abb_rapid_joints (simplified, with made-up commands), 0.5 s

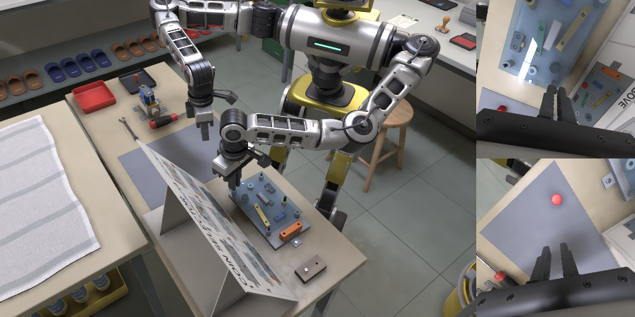R joints 101 63 -105 121 -89 83 -72, 372 -251 95, 0 0 -100, 78 63 0, 18. L joints 74 -10 -72 57 -115 98 139, 477 -94 64, 0 0 -100, 97 -23 0, 7. Torso joints 365. Base. Camera 1008 202 803, -61 -33 -73, -47 88 0
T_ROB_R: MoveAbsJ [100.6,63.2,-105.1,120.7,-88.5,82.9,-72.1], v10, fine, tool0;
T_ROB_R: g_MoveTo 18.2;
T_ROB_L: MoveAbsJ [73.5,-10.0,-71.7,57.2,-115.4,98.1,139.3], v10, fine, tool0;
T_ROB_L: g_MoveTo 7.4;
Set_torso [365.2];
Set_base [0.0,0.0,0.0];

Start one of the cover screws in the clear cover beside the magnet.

T_ROB_L: MoveAbsJ [73.5,-9.8,-71.6,57.8,-115.3,98.4,139.7], v10, fine, tool0;
T_ROB_L: g_MoveTo 0.0;
Set_base [-0.1,0.1,0.0];
